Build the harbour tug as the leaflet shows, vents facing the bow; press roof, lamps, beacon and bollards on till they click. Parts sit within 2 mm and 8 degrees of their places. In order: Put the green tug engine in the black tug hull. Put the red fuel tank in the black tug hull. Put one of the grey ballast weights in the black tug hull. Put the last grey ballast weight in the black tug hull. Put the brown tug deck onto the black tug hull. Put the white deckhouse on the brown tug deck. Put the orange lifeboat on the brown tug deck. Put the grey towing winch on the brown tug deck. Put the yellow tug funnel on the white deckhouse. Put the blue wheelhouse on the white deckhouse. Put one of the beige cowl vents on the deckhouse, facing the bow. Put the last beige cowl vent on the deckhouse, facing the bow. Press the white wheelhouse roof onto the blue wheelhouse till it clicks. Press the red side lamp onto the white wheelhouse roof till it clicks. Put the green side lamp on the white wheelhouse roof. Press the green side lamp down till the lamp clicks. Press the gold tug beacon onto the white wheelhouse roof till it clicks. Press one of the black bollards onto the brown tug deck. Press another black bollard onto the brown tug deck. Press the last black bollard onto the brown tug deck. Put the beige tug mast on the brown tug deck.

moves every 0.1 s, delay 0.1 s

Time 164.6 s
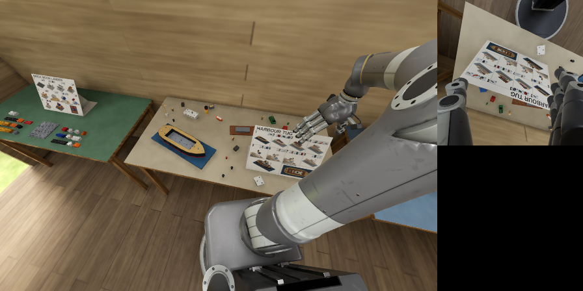C555 R610630358500600500401500488152t500408676i530590678m500590678r470590678e563526278

hold
B505500502
B518500508
B533500516
B545501521
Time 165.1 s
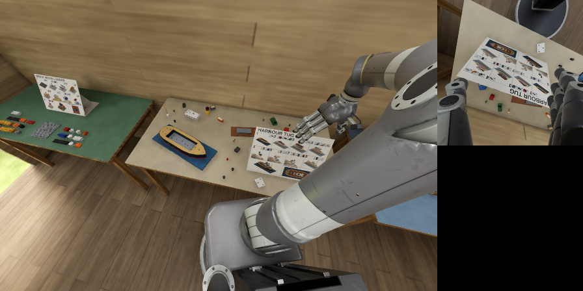C555 R610630358500600501401500488152t500408676i530590678m500590678r470590678e563526278

B551501524
B549501522
B540501519
B527500513
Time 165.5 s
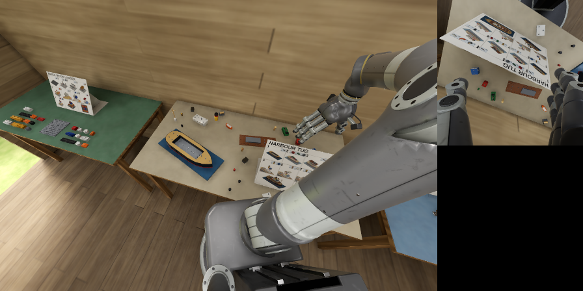C555 R610630358500600500401500488152t500408676i530590678m500590678r470590678e563526275

hold
hold
hold
hold
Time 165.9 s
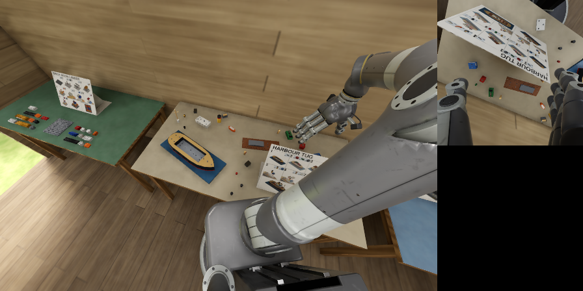C555 R610630358500600500401500488152t500408676i530590678m500590678r470590678e562526279

hold
hold
hold
hold
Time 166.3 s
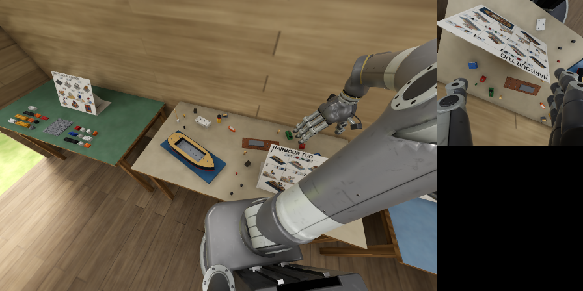C555 R610630358500600500401500488152t500408676i530590678m500590678r470590678e562526279

hold
hold
Ri500507497r500507497
Ri500517491r500517491
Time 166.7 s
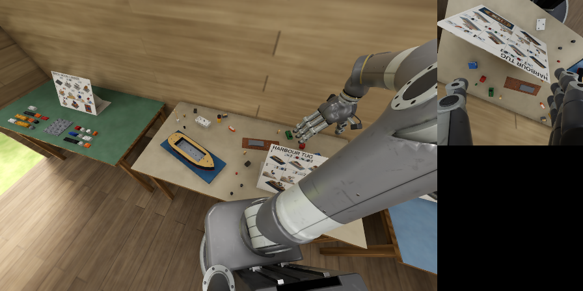C555 R610630358500600500401500488152t500408676i530590678m500590678r470590678e563526279

Ri500523487r500523487
Ri500522486r500522486
Ri500516489r500516489
Ri500511492r500511492
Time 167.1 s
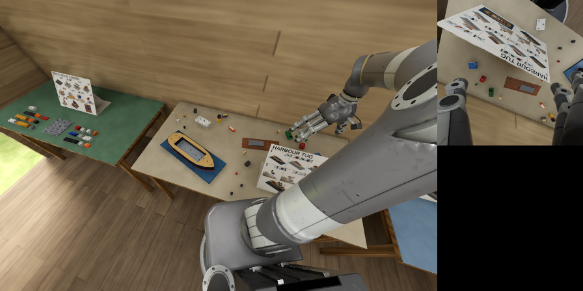C555 R610630358500600500401500488152t500407676i530614665m500590678r470614665e563526278

Ri500507495r500507495
Ri500505496r500505496
R500501501t500505500m500495500
R502505505t500512500m500488500
R504511511500501500500i500501499r500501499
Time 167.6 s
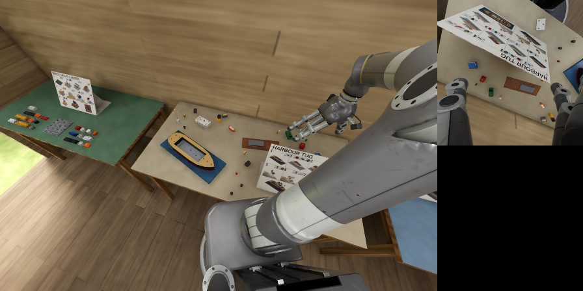C555 R610630358500600500401500488152t500408676i530624658m500589678r470624658e563526279

R505517518499507500500t500510499m500490499
R507521522499514500500t500508499m500490499
R508524526499520501500t500507500m500489500
R508525527499525501500t500507500m500488500
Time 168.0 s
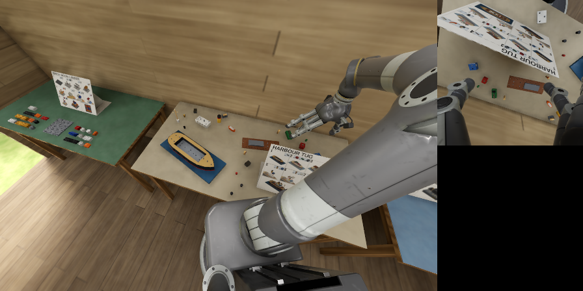C555 R612637365500600499400500499129t500422676i530625657m500574678r470625657e572530284

R508526527498529501500t500507500m500487500
R508525526498531501500t500507500m500488500
R508524525499531502500t500508500m500488500
R508523523500532502500t500508499m500488500
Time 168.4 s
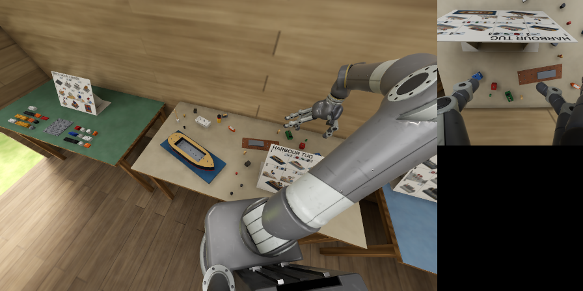C555 R616648377496600496409498541106t500430676i530625657m500559678r470625657e583539297

R508522522500533502500t500509500m500488500
R507521522500532502500t500509500m500488500
R507520522500532502500t500510500m500488500e512518517
R507520521501533503500t500510500m500489500
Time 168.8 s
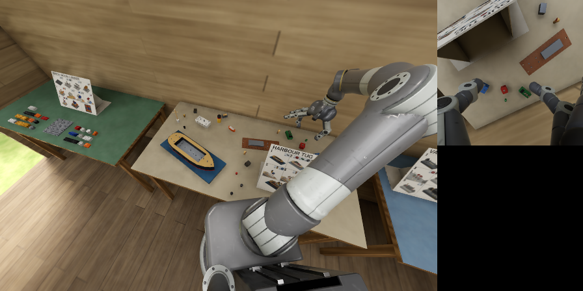C555 R619658387491600497440496580083t500438676i530625657m500545678r470625657e588548307

R507520520501534503500t500510500m500495500
R507520520502534502500t500510500m500496500
R506520521502533502500t500512500
R507520520502533502500t500512500
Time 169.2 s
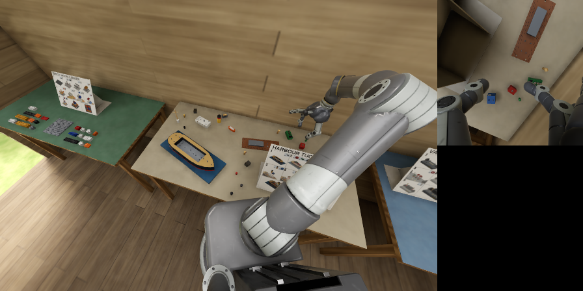C555 R622668397487599504487495599063t500449676i530625657m500536678r470625657e592556314

R507520520503533502500t500503500
R506520520504533502500t500505499i500497503m500490498r500497502
R507520520504533501500t500504500i500500501m500499500r500500501
R507521520504533501500t500507499i500498502m500492498r500499501
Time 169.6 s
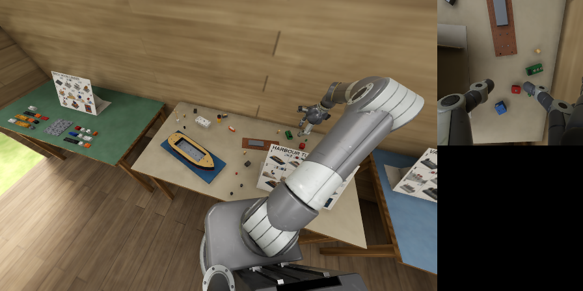C555 R625677406487598513538493592052t500458676i530624657m500533678r470624657e593561320

R506522521504533501500t500514497i500495504m500485496r500496504
R506523522504533501500t500502500i500501499m500504501r500501499
R507524522504532500500i500505496
R507526523504531499500i500505496r500503497
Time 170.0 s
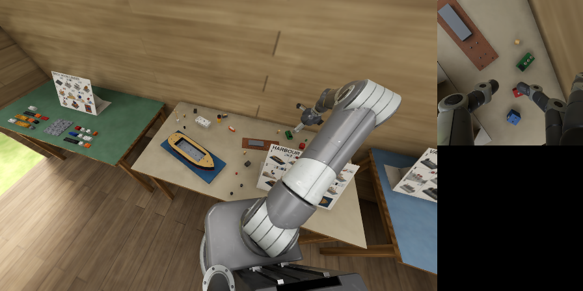C555 R628687415494597522578491562031t500467674i530618663m500522675r470622660e591567328

R507527524504530499500i500504497
R508529525503529498500
R508531524503525498500
R507531523503519498500
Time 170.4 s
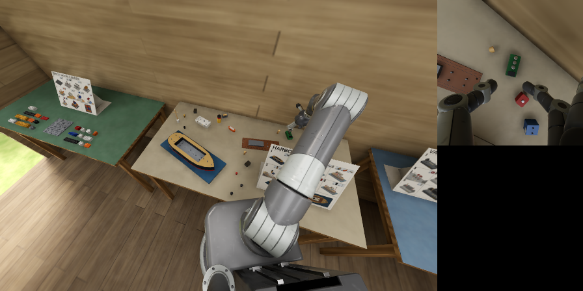C555 R631700426506597525597489520047t500464676i530624657m500534678r470624657e585576339

R507527518502511499500
R506521512
R504511505
hold
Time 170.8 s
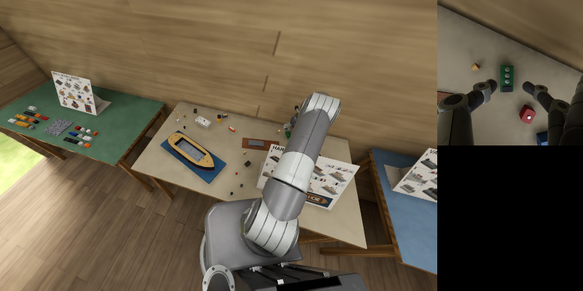C555 R634712434511596526599488502047t500463676i530624658m500534678r470624657e582590347

R500499500
hold
R500502500
R499507500
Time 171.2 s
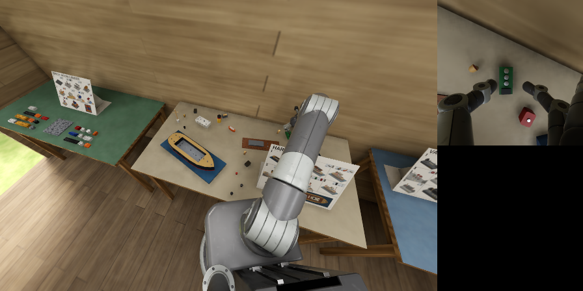C555 R634712434511596526599488502047t500463676i530624658m500534678r470624657e582591347

R498512500500500499500e503507500
R498514500e502507500
R499514499
R498514499
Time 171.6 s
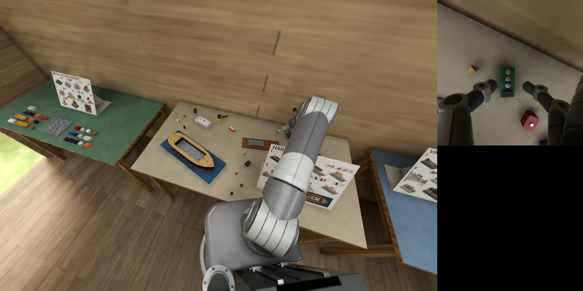C555 R634717434512596526599487502047t500463676i530624658m500534678r470624657e583593347

R499514500
R500511501
R500509500
R500506500
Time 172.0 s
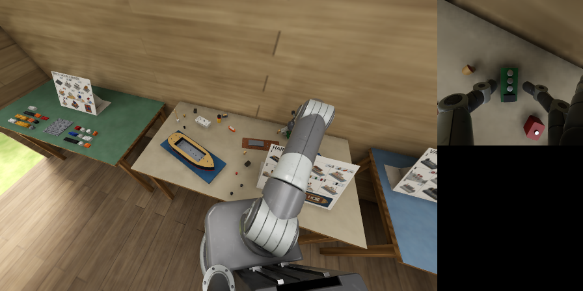C555 R633723434512596526599487502047t500463676i530624658m500534678r470624657e583597348

R500504500
hold
hold
Rt500501500m500499500
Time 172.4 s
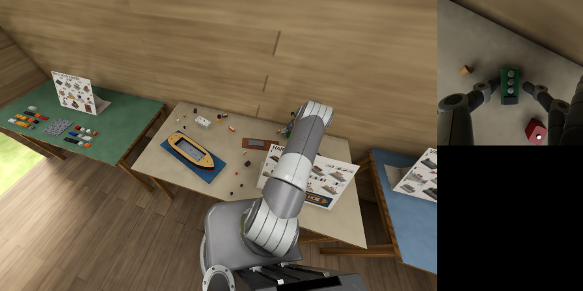C555 R633725434512596526599487502047t500463676i530624658m500534678r470624657e584599349

Rt500509500m500490500
Rt500512500m500488500
Rt500512500m500488500
Rt500502500m500496499r500500501
Rt500505498i500498501m500489496r500496504
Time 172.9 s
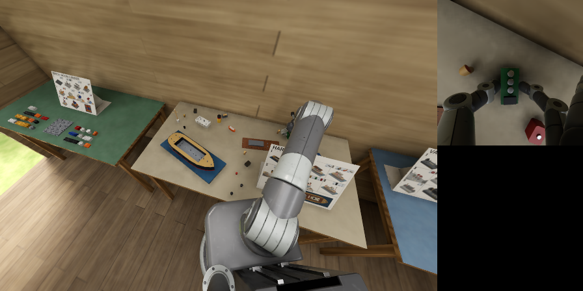C555 R633725434512596526599487502030t500472676i530624658m500526679r470624657e584599349

Rt500510496i500494505m500480492r500493506
Rt500514495i500491507m500478492r500493506
Rt500515495i500493506m500478492r500492506
R500497500i500495504r500492506
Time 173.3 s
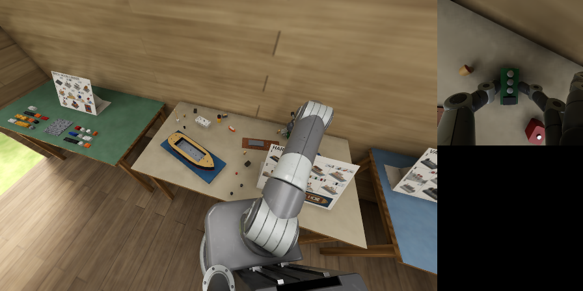C555 R633725434512596526599487502028t500472676i530615665m500524678r470619662e584599349

R500493500i500497502r500492506
R500489500r500492505
R500486500i500498501r500492505
R500485500r500492505
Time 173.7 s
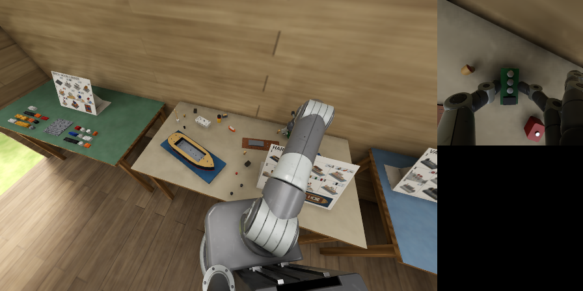C555 R633722434512596526599487502028t500472676i530608670m500524677r470610668e583597348

R500485499r500492505
R500486500
R500489500
R500494500
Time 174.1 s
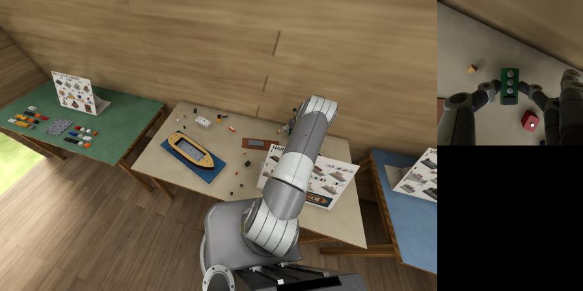C555 R633716434512596526599487502028t500472676i530603673m500524677r470601674e583592347

hold
hold
R494495498
R487491497
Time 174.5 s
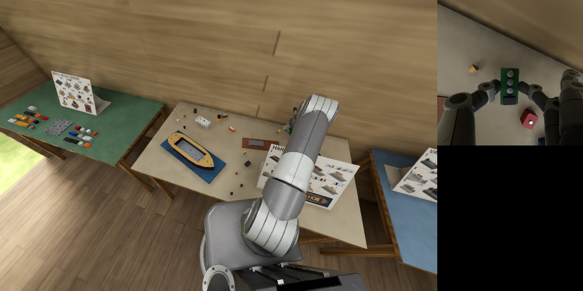C555 R633714434512596526599487502028t500472676i530603673m500524677r470599675e582591347

R475489496500497500500
R464492494500493500500
R454495493500489500500
R448497492500486500500
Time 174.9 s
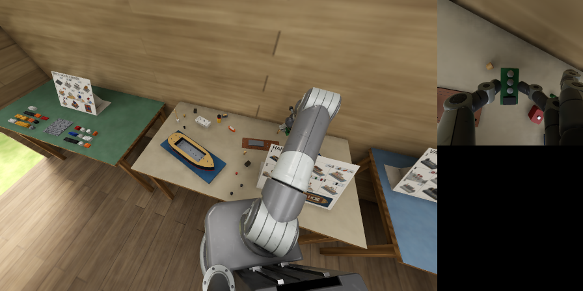C555 R623711432511596527599487507028t500472676i530603673m500524677r470599675e578582346

R445498492500483500500
R445499493499481500500
R446501493499480501500
R447502493499479501500
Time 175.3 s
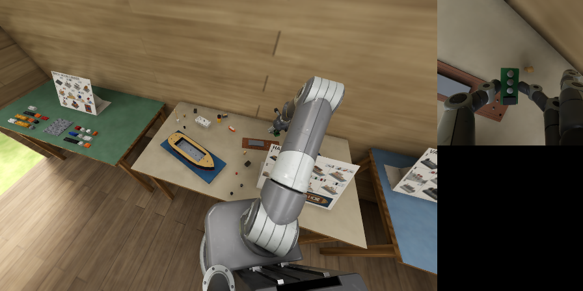C555 R599710429505595529594486531028t500472676i530603673m500523677r470599675e573573344

R448502494500478501500
R448503494500477501500
R449503494499478500500
R449503494499478500500
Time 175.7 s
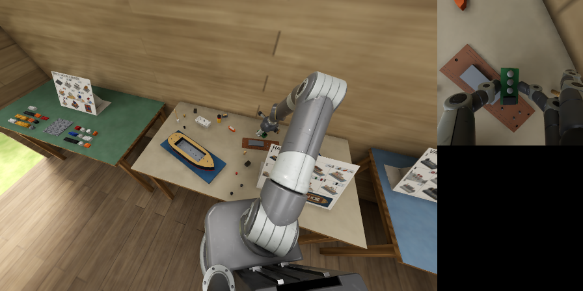C555 R576711426494596529578486561028t500472676i530603673m500523677r470599675e571569343

R447503494500478501500e499502502
R448504494500479501500e498503503
R448505493499479501500
R446505494499480500500
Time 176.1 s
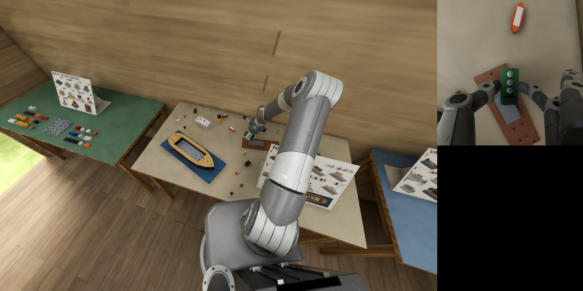C555 R552712423485596525554486583028t500472676i530603673m500523677r470599675e568569344

R444506494500481500500t500515495m500480493
R443508493500483501500
R447510493500487501500
R451511495500491500500
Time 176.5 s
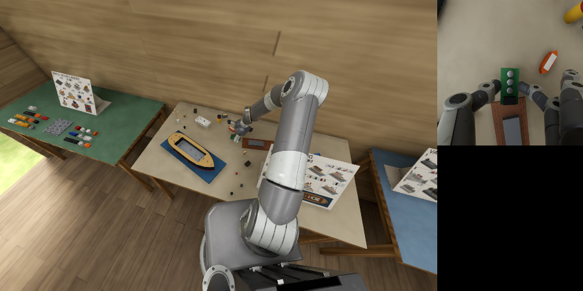C555 R528715420479596519527487595028t500472676i530603673m500524678r470599675e561572348

R463513496500495500500
R476514497
R491509499
hold
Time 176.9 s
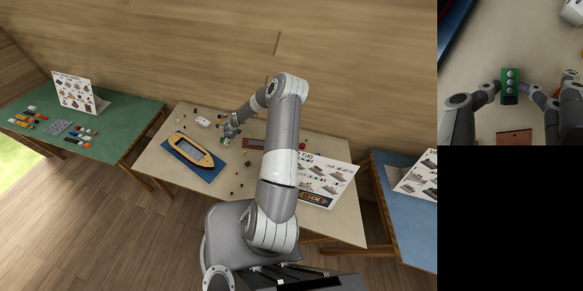C555 R511721418477596517518487597028t500472676i530603673m500524678r470599675e551576352

R500499500
hold
hold
hold
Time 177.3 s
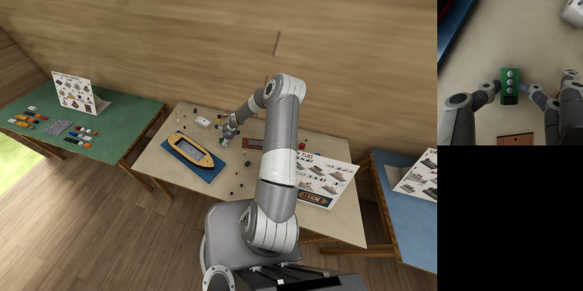C555 R510722418477596517519487597028t500472676i530603673m500524678r470599675e551576353

R500502500
R500504500
R500505500
R500505500
R500505499
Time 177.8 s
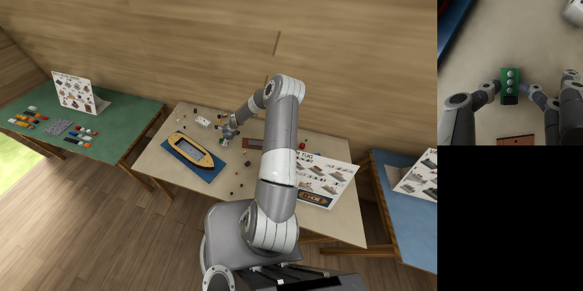C555 R510723418477596517519487597028t500472676i530603673m500524678r470599675e551577353

R500505499
hold
R500501500
hold
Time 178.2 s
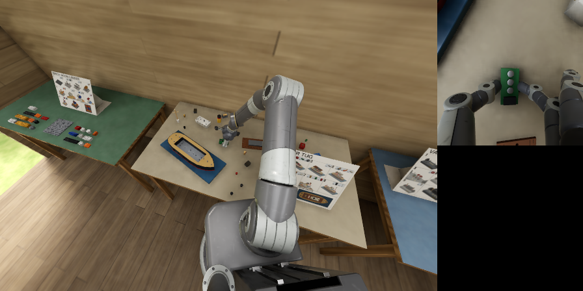C555 R510725418477596517519487597028t500472675i530603673m500524678r470599675e551579354

hold
Rt500507498i500502499m500489497
Rt500499500i500501500m500499500
Rt500498500m500501500
Rt500497500m500502500
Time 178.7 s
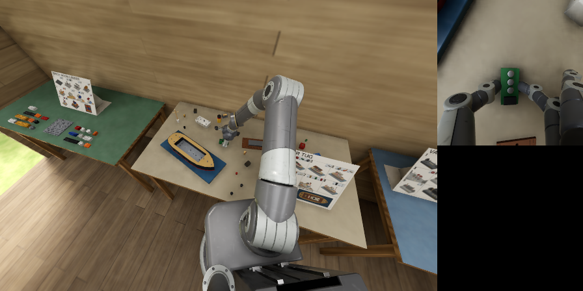C555 R510725418477596517519487597029t500472675i530604673m500525678r470599675e551579354

Rt500496500i500499501m500503499
Rt500493500i500506496m500507499r500507496
Rt500491501i500513491m500507500r500514491
Rt500491501i500511492r500519487
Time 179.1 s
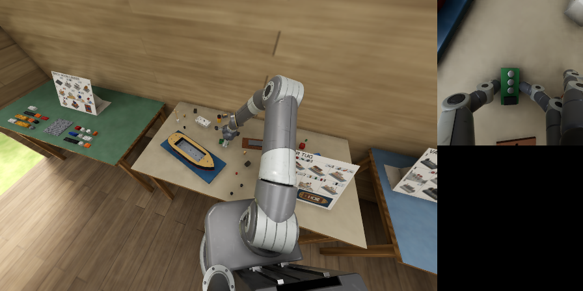C555 R510725418477596517519487597035t500470675i530604673m500528678r470600674e551579354

R500497499t500491501i500511492r500517488
R500493499t500492501i500510492r500512491
R500487500t500498501i500509492r500507494
R500483501t500503500
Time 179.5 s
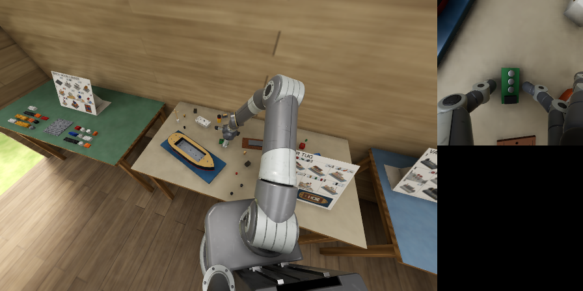C555 R510724418477596517519487597049t500461676i530619662m500534678r470621660e551577353

R500483501i500503497r500502498
R500487500i500505496r500504496
R500492500t500502500i500505496
Ri500504496r500504496
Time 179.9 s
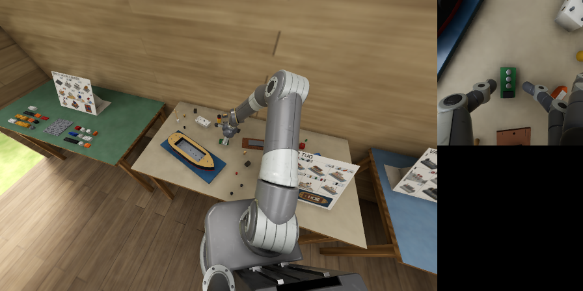C555 R510717418477596518519487597047t500463676i530621661m500534678r470622660e551572351

Rr500504496
hold
Rt500496500m500504500
R500499500500503499500t500487500i500503497m500513500
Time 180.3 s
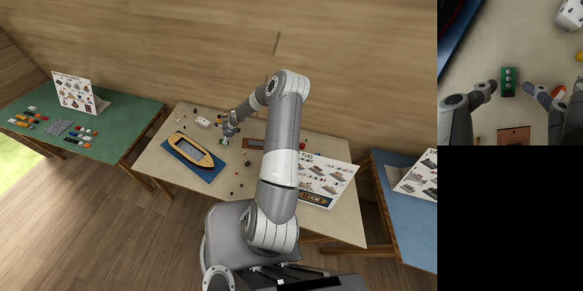C555 R510716418477596517519487597046t500464676i530621660m500534678r470622660e551572351

R500498500499508499500t500482500m500518500
R499496500498513498500i500503497m500515500
R499496500497519497500t500490500
R499497500497525497500i500503497
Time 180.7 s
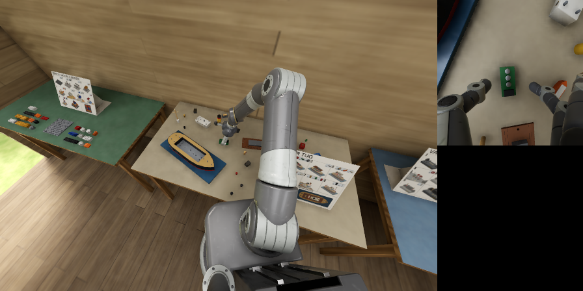C555 R510715418480596518530488595075t500450676i530620661m500549678r470622660e545570350

R499496500496529497500i500503497
R499496500494532497500i500503497
R499496501494534497500i500506494e458500496
R499498501494534497500e463504497
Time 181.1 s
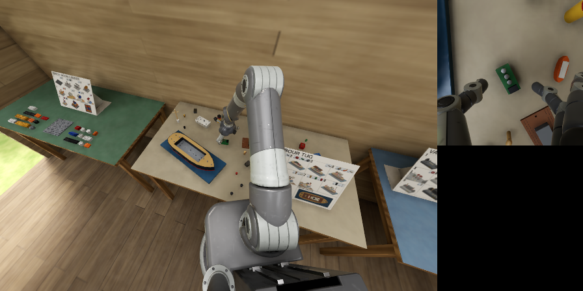C555 R510714418492598517567493574083t500446676i530618663m500552678r470622660e528567349

R499500501493534498500
R500502501493534499500
R500503501494534500500
R500503501495531501500
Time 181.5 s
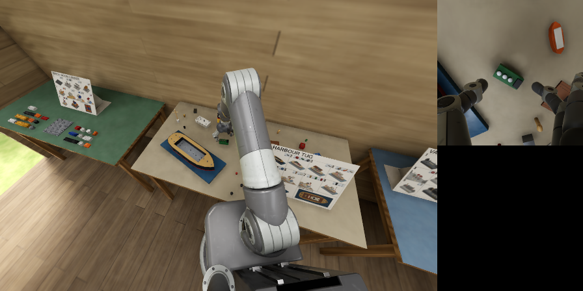C555 R510714418501600508595497530083t500445676i530619662m500552678r470622660e515570348

R500504501495526502500
R500504501496520502500
R501504500498514501500
hold
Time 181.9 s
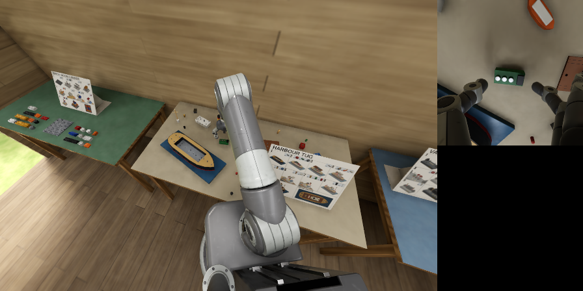C555 R510715418500600501599500489083t500445676i530619662m500552678r470622660e510575350

R500500500500501500500
R501500500500500500500
hold
hold
